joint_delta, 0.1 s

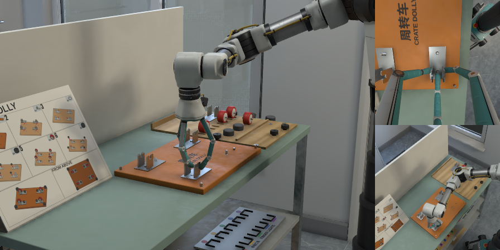R joints 62 29 -76 94 67 -94 -43, 579 -102 54, -5 -3 -100, -25 97 -2, 20, tips 0 -23 199, 21 13 200, -1 1 193. Torso joints 470. Base. Camera 1031 1456 636, -26 -93 -27, -96 27 0

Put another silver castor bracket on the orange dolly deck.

R498499499497498503498485t499516496i481478491m500500500 B500500500
